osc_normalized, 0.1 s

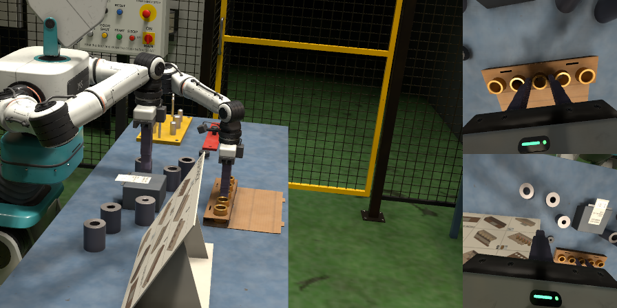R 393 -240 217, 0 0 -100, 0 100 0, 0. L 589 30 44, 0 0 -100, 0 100 0, 47. Base. Camera 672 -1756 825, -4 94 -34, 99 7 8

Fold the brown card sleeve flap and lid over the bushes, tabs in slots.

[0.033, 0.026, 0.000, 0.017, -0.022, -0.013, 1.00, 0.000, 0.000, 0.037, 0.000, 0.000, 0.000, 0.26, 0.000, 0.000, 0.000]
